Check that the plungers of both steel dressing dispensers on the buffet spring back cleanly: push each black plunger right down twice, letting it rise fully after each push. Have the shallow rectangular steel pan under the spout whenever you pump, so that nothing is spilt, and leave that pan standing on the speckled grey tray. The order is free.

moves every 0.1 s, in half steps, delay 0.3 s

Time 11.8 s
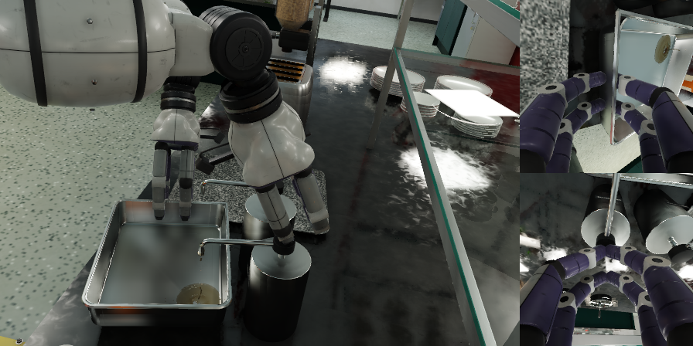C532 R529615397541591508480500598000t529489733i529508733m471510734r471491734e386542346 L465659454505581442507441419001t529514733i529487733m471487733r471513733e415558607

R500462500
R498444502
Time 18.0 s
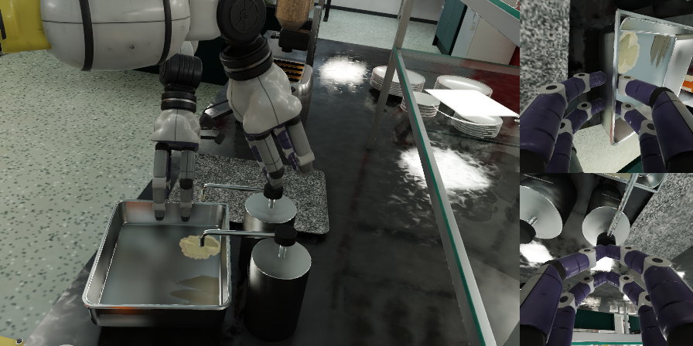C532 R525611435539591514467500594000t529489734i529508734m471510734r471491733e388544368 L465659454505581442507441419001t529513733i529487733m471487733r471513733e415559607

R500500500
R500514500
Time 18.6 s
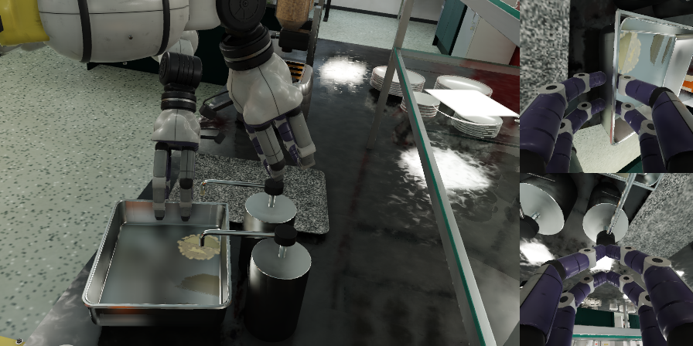C532 R525609435539591514467500594000t529489734i529508734m471510733r471491733e388543369 L465659454505581442507441419001t529513733i529487733m471487733r471513733e415559607

R500530500t500518491i500472486m500472486r500528486
R500530500t500519491i500470485m500471485r500529485
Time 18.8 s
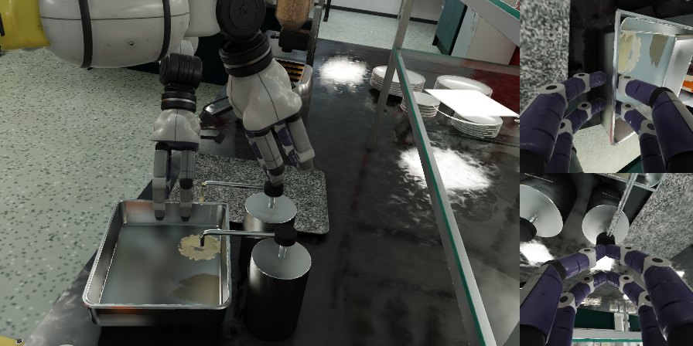C532 R525612435540591514467500594000t529490733i529509734m471510733r471491733e388543368 L465659454505581442507441419001t529513733i529487733m471487733r471513733e415559607

R500530500
R500526500
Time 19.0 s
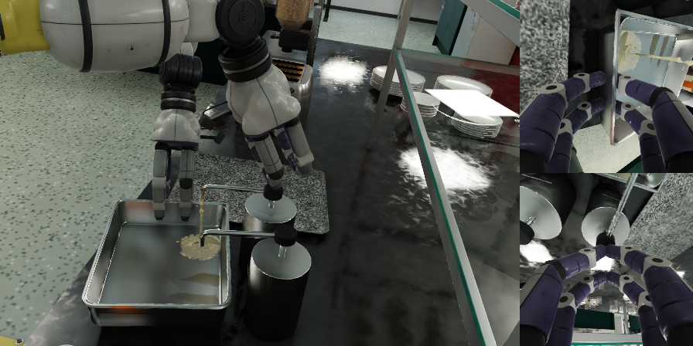C532 R525614435540591514467500594000t529489733i529508733m471510734r471490733e388544367 L465659454505581442507441419001t529513733i529487733m471487733r471513733e415559607

R500526500
hold
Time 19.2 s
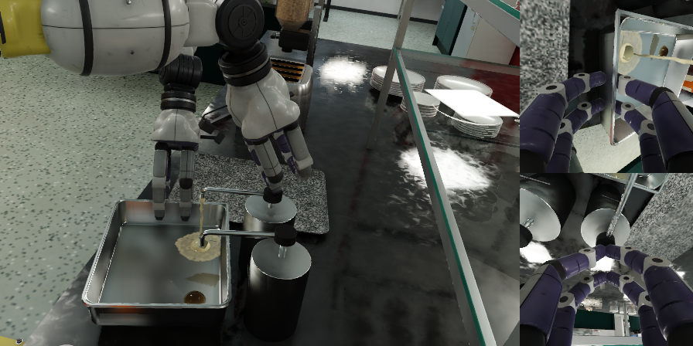C532 R525615435540591514467500594000t529489733i529508733m471510733r471491733e389544367 L465659454505581442507441419001t529513733i529487733m471487733r471513733e415559607

hold
hold
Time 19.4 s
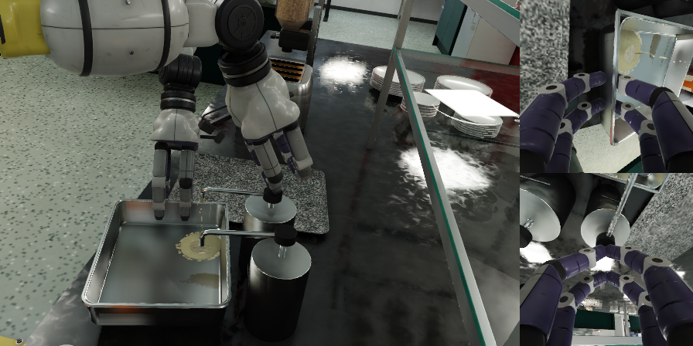C532 R525615435540591514467500594000t529489733i529508733m471510733r471491733e389544366 L465659454505581442507441419001t529513733i529487733m471487733r471513733e415559607

hold
hold
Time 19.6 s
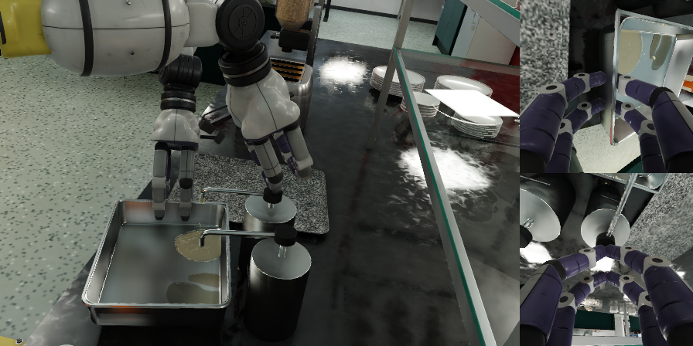C532 R525615435540591514467500594000t529489733i529508733m471510733r471491733e389544367 L465659454505581442507441419001t529513733i529487733m471487733r471513733e415559607

hold
R500506500
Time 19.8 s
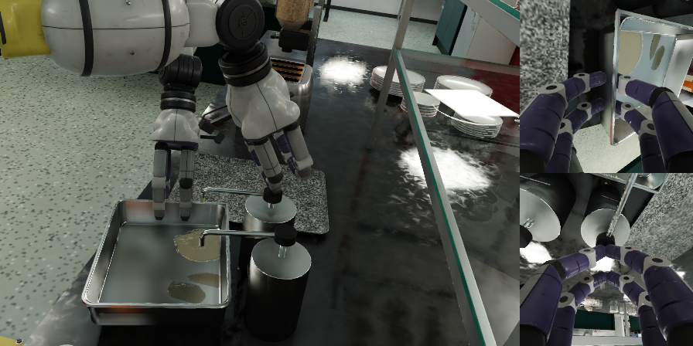C532 R525615435540591514467500594000t529489733i529508733m471510733r471491733e389544367 L465659454505581442507441419001t529513733i529487733m471487733r471513733e415559607

R500486500
R500456500
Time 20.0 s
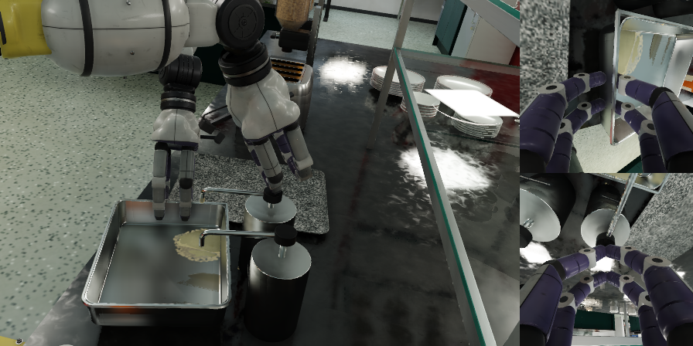C532 R525615435539591514467500594000t529489733i529508733m471510733r471491733e389544367 L465659454505581442507441419001t529513733i529487733m471487733r471513733e415559607

R500436500i500471486r500528486
R498424498t500512494i500481490m500481490r500519490
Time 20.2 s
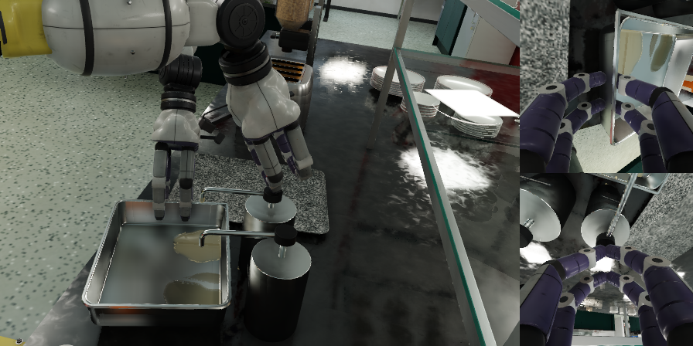C532 R525614435539591514467500594000t529489733i529508733m471510733r471491733e389544367 L465659454505581442507441419001t529513733i529487733m471487733r471513733e415559607

R493422495t500502498i500497497m500496497r500504497 L498496502
R481424485t500485501i500520501m500518501r500481501 L488496512492498500500
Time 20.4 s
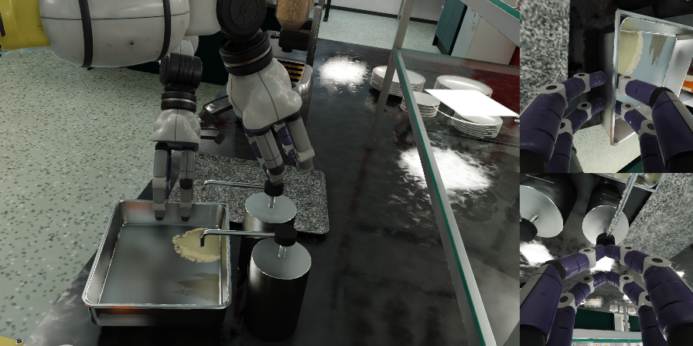C532 R525609435539591514467500594000t529489734i529508734m471510733r471491733e388543368 L465659454505581442507441419001t529513733i529487733m471487733r471513733e415559607

R465432476t500493501i500510501m500508501r500491501e470448473 L477496527
R447444465t500483502i500519502m500518502r500482502 L463496544494496499500
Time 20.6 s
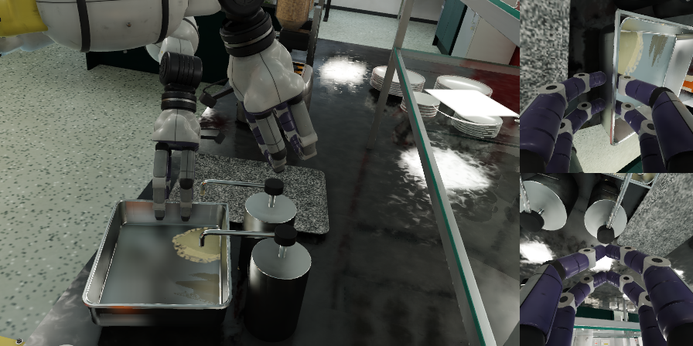C532 R525600435539591514467500594000t529489734i529508734m471510733r471490733e387542370 L465659454505581442507442419001t529513733i529487733m471487733r471513733e415559607

R433460456t500494501i500507501m500507501r500494501 L452496556494494499500
R427476449t500484500i500517500m500517500r500484500 L444498570494492499500e444532580
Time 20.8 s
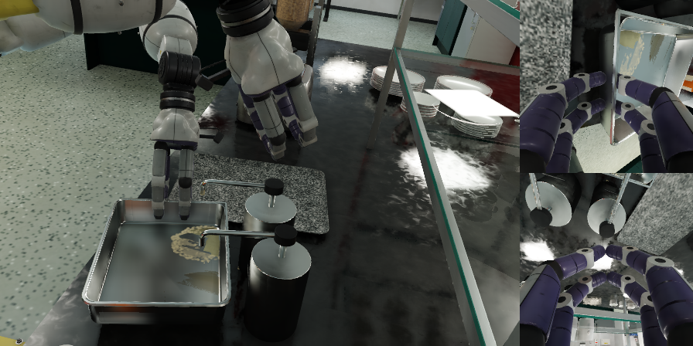C532 R522593433540591514467500594009t529482734i529516733m471516733r471483733e386539370 L464659456506581441508441420001t529513733i529487733m471487733r471513733e414559608

R423482445t500477500i500524500m500524500r500476500 L440498582494490501500e436554593
R421484448t500472500i500533500m500534500r500466500e446458419 L441498586494488501500e426558593
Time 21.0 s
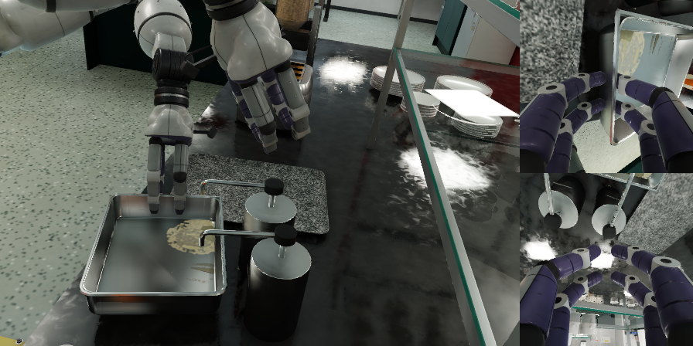C532 R516587429541590514467501594024t529475735i529524735m471524735r471476734e381531364 L460658461507581442509441420001t529513733i529487733m471487733r471513733e410558613

R421484446t500466500i500537500m500538500r500462500e444470427 L444500592494486501500e415558591
R421488446t500463500i500539500m500538500r500461500e448478430 L448500593494486503500e408564586
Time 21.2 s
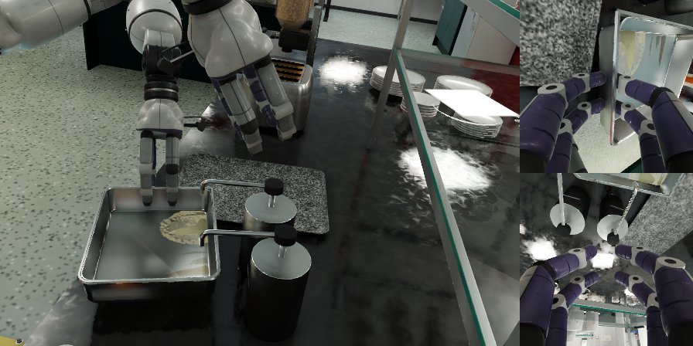C532 R508585423542590514467501594039t529467735i529532735m471532735r471468734e375523353 L454658469510581442512441420001t529513734i529487733m471487733r471513733e404560621

R425482445t500463499i500539499m500538499r500461499 L457496598494482503500e406568585
R423484447t500462499i500533500m500532500r500463500e450478438 L463498596494478503500e405576577
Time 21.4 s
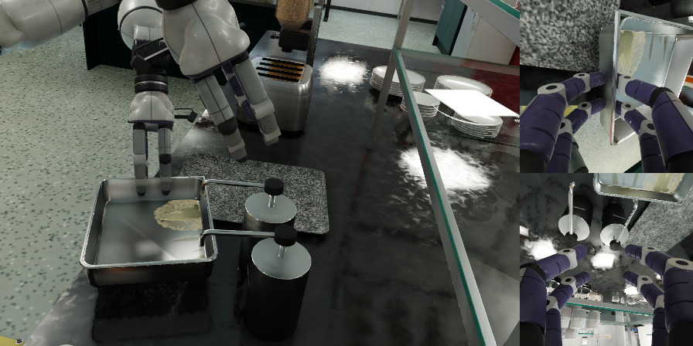C532 R500583418542590514467501594080t529447735i529553735m471553735r471447735e368516343 L448659478514580442516441421001t529513733i529487733m471487733r471513733e396564632

R423484445t500470500i500533499m500533499r500473500e444490441 L474500599494472503500e399588570
R420492444t500479500r500482500 L482504591494468503500e411600555
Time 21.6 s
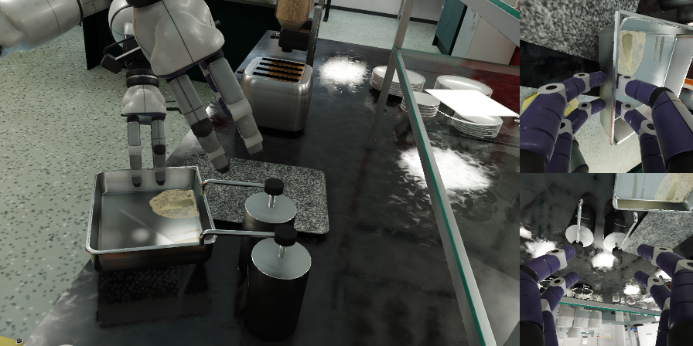C532 R491582412542589514467501594130t529422736i529578736m471577735r471422735e361513334 L443658489517580443521440423001t529513734i529487733m471487733r471513733e385570642

R427482447r500490499e445486443 L498498578496468501500e430584540
R427484449t500499500m500503500e446496451 L509502570498464500500e446564526
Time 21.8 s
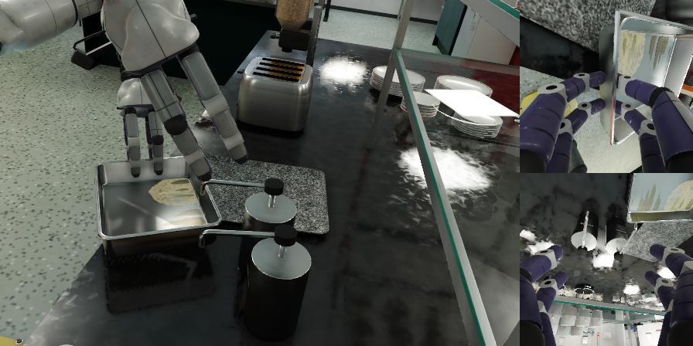C532 R483580406542589514467500594176t529398735i529600735m471599735r471398735e354508326 L439658499522580444529440425000t529513733i529487733m471487733r471513733e375577651

R430494450t500499499 L513504557496464501500e466550513
R448486463r500499500 L527496538496466499500t500480490m500526488e494514501
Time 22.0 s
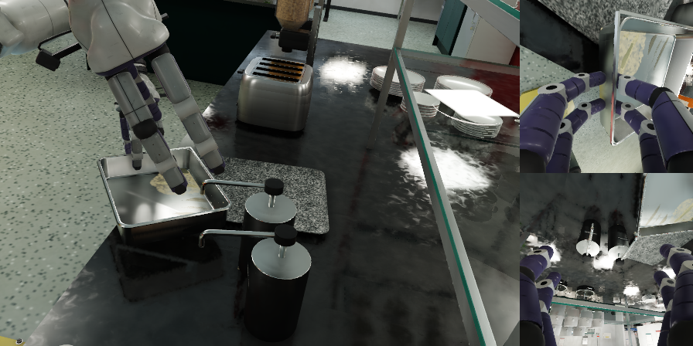C532 R475578401543589515467500594202t529385735i529616734m471616734r471387735e347506318 L439657508528580447538440430000t529513734i529487733m471487733r471513733e364587657

R462494471 L531500525498466498500e513498493
R483498485e491506494 L537500515498466498500e534482485
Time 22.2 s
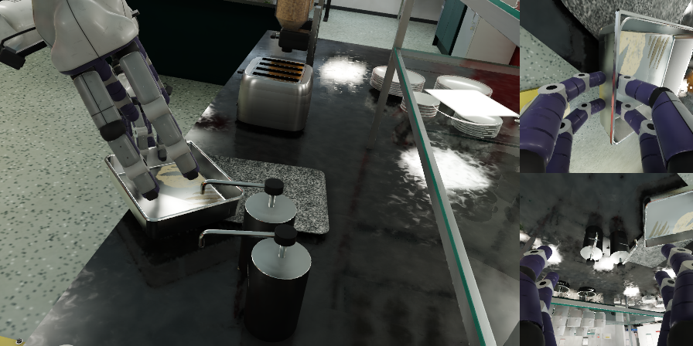C532 R466577395542590515467500594202t529385735i529617734m471617734r471384734e340506312 L439659515534580452548441436001t529514734i529487733m471487733r471513733e357595660

Re503510506 L544498508495466497500e547470479
L553492500495462495500e565452469
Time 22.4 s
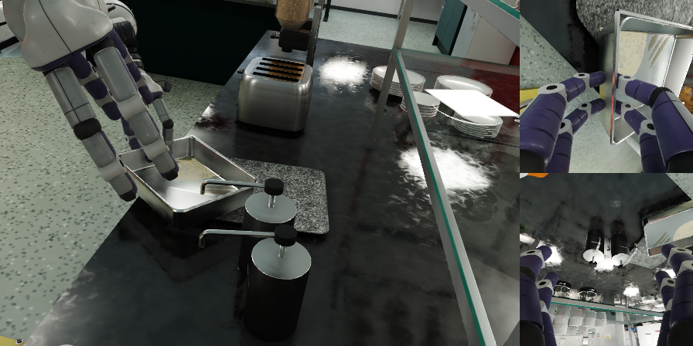C532 R461576391542590515466500594202t529383734i529617734m471617734r471383734e334504307 L443658519539581456557441442001t529513734i529487733m471487733r471513733e356596661

R502500500e505498505 L555490490497462494500e580444459
Re501512504 L553502478497462494500e593446444
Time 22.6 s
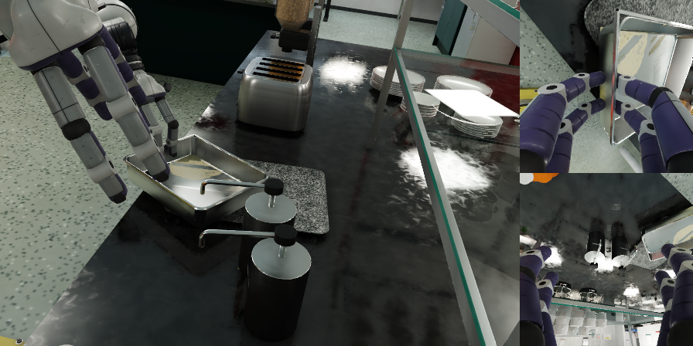C532 R459576390541590515467500594202t529383734i529617734m471617734r471383734e332504305 L446660520543582461563442449001t529513734i529487733m471487733r471513733e359595660

L558502473497464494500e598450435
Re498500500 L560494464497468494500e598444425
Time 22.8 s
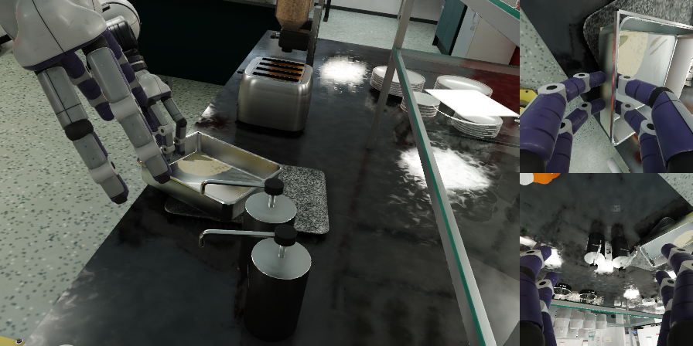C532 R460575390540591514467500594202t529383734i529617734m471617735r471383734e333504305 L452658520548582468570442458000t529513734i529487733m471487733r471513733e364589657

L558496461497470494500e598446414
R496504499e498512500 L551500460497472494500e588462414
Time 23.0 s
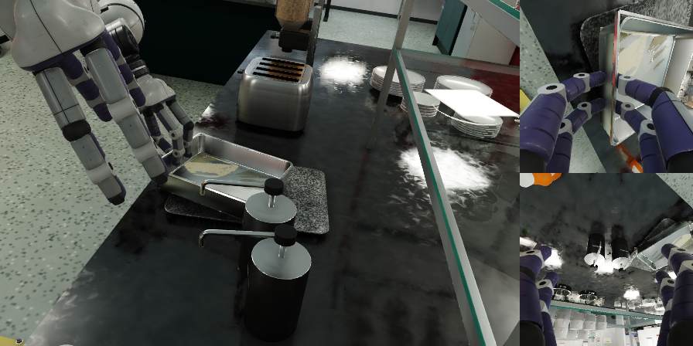C532 R459576390540591514467500594202t529383734i529617734m471617735r471383734e333505306 L459659518552582476576443470001t529513734i529487733m471487733r471513733e375582651

Re494510499 L551492460497476493500e574464417
L534498473499482494500e553484435
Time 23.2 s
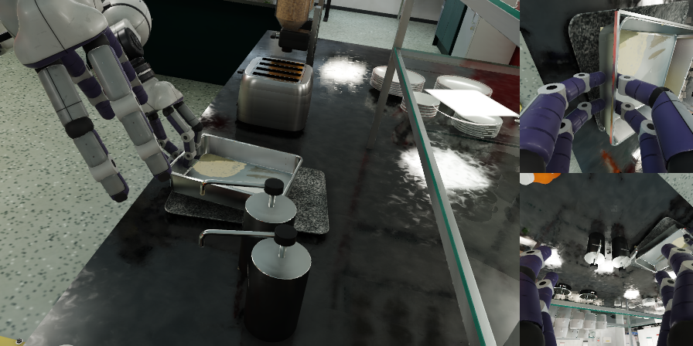C532 R459576390539591514466500594202t529383734i529617734m471617735r471383734e333504306 L465659514554582483580443479000t529513734i529487733m471487733r471513733e386574643

Re498500498 L525492481499490492500e536490455
L515494491496496491500e518498474
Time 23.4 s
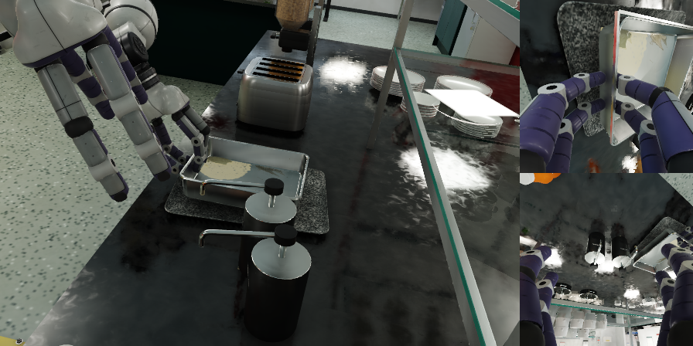C532 R459575390540591514467500594202t529383734i529617734m471617735r471383734e333503306 L472659510556582489582443488000t530513733i529487733m471487733r471513733e395569634

Re500508500 Le507508493
Re498508500 Le502508498
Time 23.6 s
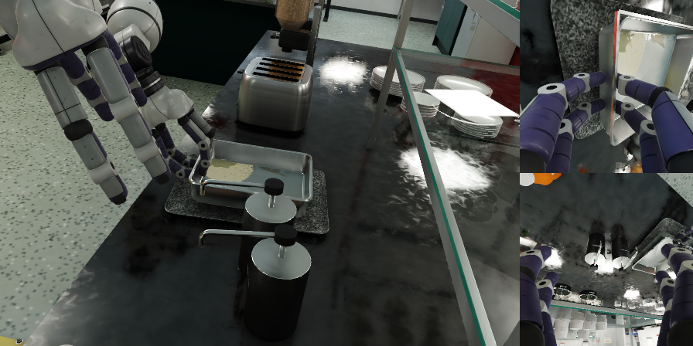C532 R459575390540591514467500594202t529383734i529617734m471617735r471383734e333504306 L475658507556583493583444494001t530513734i529487733m471487733r471513733e402566627

Re497512505 Le501510496
Re495510505 L498498502e501508494
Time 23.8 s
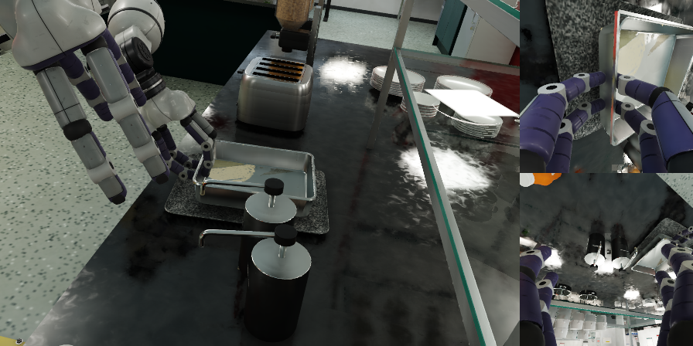C532 R459576390540591514467500594202t529383734i529617734m471617735r471383734e333504306 L476659506556582494582443495001t530513734i529487733m471487733r471513733e404565624

R500500500e495510505 L500496502500502492500e500506492
Re495510507 L498498500502500491500
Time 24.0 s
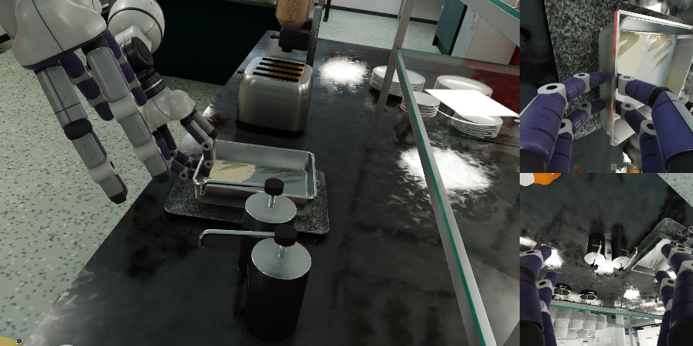C532 R459576390540591514467500594202t529383734i529617734m471617735r471383734e333504305 L476659506556582493582443495001t530513734i529487733m471487733r471513733e404565624

L498496500
L500492500500500492500
